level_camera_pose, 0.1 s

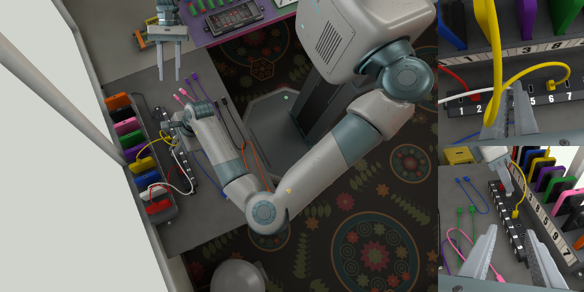R -168 1039 563, -2 57 -82, -100 0 2, 43. L -157 1130 328, -39 91 -17, -40 0 92, 8. Base. Camera 1226, 0 96 29, 100 0 0
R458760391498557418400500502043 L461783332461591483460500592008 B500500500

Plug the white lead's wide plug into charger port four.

L461784332461591483460500592000
